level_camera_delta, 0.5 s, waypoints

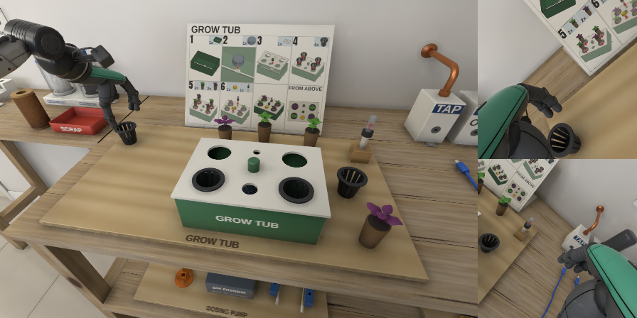R 358 100 192, 0 100 0, 10 0 100, 96, tips 15 -12 123, 21 106 124, 4 106 125, -13 107 122, -28 104 102. L -290 276 521, 0 100 4, -25 4 -97, 68, tips 15 -5 125, 24 -88 125, 6 -88 125, -10 -40 66, -22 -39 60. Base. Head 6 29. Camera 392, -1 63 77, 100 2 0

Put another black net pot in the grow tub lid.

R500500500 L469503530500492499501t500500499i500500500m500500500r500500500l500500500 B500500500
